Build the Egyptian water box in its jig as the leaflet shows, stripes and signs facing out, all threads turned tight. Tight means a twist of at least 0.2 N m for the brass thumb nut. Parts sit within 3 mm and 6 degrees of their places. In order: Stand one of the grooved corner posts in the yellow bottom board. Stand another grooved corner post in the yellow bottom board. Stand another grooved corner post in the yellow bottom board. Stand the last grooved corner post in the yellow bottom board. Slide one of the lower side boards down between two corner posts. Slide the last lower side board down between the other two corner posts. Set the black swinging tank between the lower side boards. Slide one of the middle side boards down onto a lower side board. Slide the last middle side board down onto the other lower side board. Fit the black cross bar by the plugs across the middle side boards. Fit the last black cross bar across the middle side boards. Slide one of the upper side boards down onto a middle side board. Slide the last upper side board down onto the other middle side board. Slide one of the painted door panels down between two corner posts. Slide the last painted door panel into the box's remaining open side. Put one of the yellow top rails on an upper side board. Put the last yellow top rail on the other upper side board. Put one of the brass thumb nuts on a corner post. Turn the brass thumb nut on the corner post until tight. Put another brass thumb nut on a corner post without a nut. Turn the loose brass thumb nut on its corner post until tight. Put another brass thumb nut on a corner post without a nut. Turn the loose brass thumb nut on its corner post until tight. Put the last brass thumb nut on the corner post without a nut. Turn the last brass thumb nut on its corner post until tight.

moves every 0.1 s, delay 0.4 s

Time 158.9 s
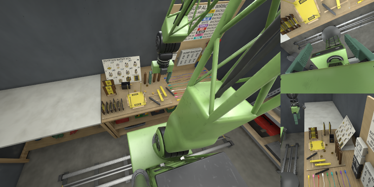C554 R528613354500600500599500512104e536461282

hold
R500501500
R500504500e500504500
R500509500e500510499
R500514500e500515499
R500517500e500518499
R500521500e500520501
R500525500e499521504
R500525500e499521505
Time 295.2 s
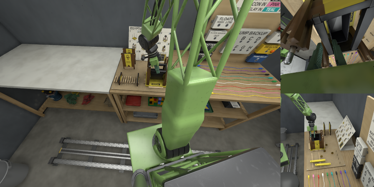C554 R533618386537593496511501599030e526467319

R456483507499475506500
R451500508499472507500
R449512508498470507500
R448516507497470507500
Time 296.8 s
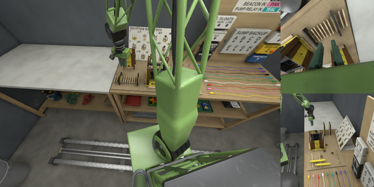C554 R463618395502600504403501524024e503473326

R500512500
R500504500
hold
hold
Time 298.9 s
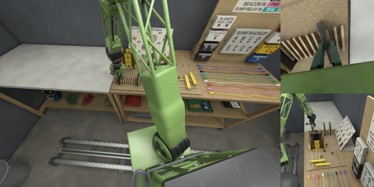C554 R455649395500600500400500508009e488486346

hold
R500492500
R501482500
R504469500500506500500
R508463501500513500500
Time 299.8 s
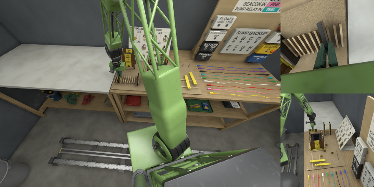C554 R456639395500600500401500514008e494480338

R521483501500531499500
R521484501499531499500
R521483501499532500500
R521483501500532500500
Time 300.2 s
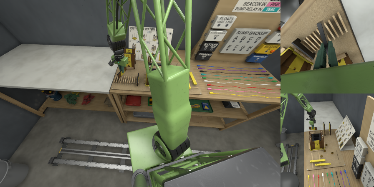C554 R464629396499600500415499553008e503475332

R521483501500531500500
R521484501500531500500
R521484502500531499500
R521483501500531499500
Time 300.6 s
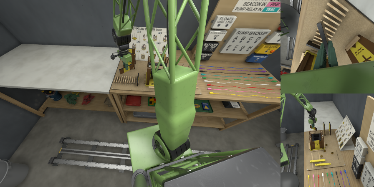C554 R474622396499600500449500586008e510472327

R521483501500531500500
R521483501500531500500
R520483501500531500500
R520484502500532500500
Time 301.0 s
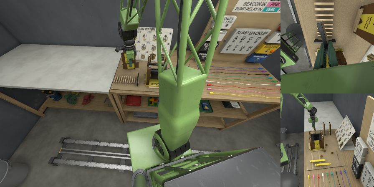C554 R483614397500600500494500600008e516469321

R521483502500532500500
R521483501499531499500
R521483501499531499500
R521483501500531500500
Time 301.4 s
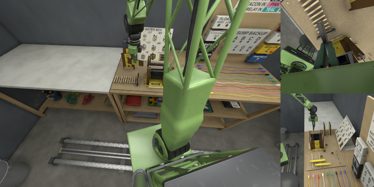C554 R492607397499600500540500592008e522467315

R521483501500531500500
R521484501500531500500
R521484502500531499500
R521486501500531499500
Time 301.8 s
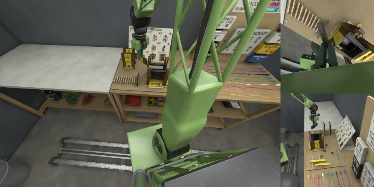C554 R501600398500600500578500563008e527465309

R518500501500528500500
R515514500500524500500
R509521501500514500500
R503519501500505500500
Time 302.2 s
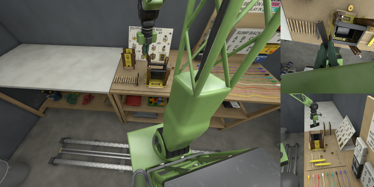C554 R510592398500600500598500521008e531464305

R501511500
hold
hold
hold
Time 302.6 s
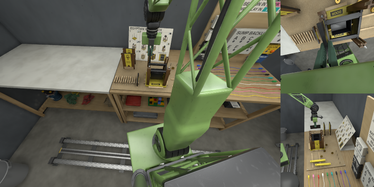C554 R515598398499600500600501492008e531465309

hold
R500500500
hold
hold
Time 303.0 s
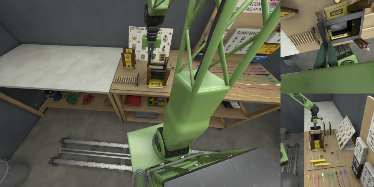C554 R516600398500600500600500492008e531465309

R500505500
R500510500
R500510500
R500509500
R500511500
R500515500
R500519499
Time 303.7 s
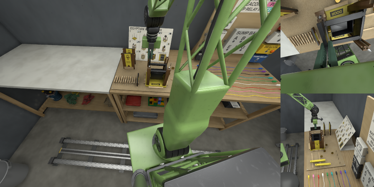C554 R516603398500600500600500492008e531465311

R499521500
R500517500
R500511500
R500505500
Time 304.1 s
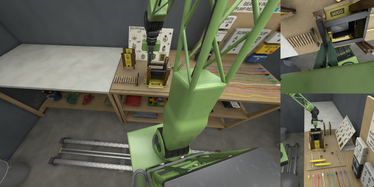C554 R516608398500600500600500492008e530466316

hold
hold
hold
hold
